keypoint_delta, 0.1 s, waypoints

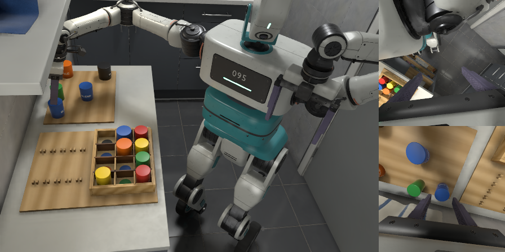R -443 804 978, -21 98 -6, 27 0 -96, 68. L 336 578 642, 0 100 0, 80 0 -59, 128. Base. Camera 911, 6 68 73, 100 -9 0

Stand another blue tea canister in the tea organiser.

R501506501497500504499500495 L500500500 B499500500
